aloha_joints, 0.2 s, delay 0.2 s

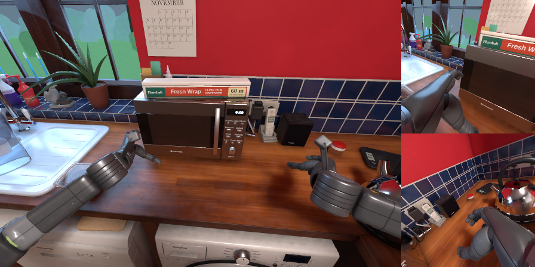R joints 55 69 -65 131 13 -88 154, 487 -331 1098, 79 21 -57, 26 -97 0, 60, tips 15 9 125, 23 84 126, 6 84 126, -10 40 66, -21 39 60. L joints 41 45 -44 115 8 -63 109, 575 190 1092, 61 -50 -61, -74 -63 -22, 96, tips 15 34 108, 21 -128 108, 4 -129 110, -13 -129 106, -30 -123 85. Torso joints 384. Base. Head 0 34. Camera 80 -1 1494, 82 0 -57, 0 -100 0
[0.710, 0.787, -0.763, 2.002, 0.148, -1.091, 1.902, 1.00, 0.015, 0.034, 0.108, 0.021, -0.128, 0.108, 0.004, -0.129, 0.110, -0.013, -0.129, 0.106, -0.030, -0.123, 0.085, 0.963, 1.205, -1.140, 2.285, 0.227, -1.535, 2.694, 0.62, 0.015, 0.009, 0.125, 0.023, 0.084, 0.126, 0.006, 0.084, 0.126, -0.010, 0.040, 0.066, -0.021, 0.039, 0.060, 0.384, 0.000, 0.000, 0.000, 0.000, 0.601]

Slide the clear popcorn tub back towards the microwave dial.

[0.796, 1.052, -0.834, 1.902, 0.553, -0.856, 1.516, 1.00, 0.015, 0.035, 0.108, 0.021, -0.128, 0.109, 0.004, -0.129, 0.110, -0.013, -0.129, 0.106, -0.030, -0.123, 0.084, 0.962, 1.204, -1.141, 2.285, 0.225, -1.536, 2.694, 0.63, 0.015, 0.009, 0.125, 0.023, 0.084, 0.126, 0.006, 0.084, 0.126, -0.010, 0.041, 0.065, -0.021, 0.039, 0.059, 0.385, 0.000, 0.000, 0.000, 0.000, 0.604]
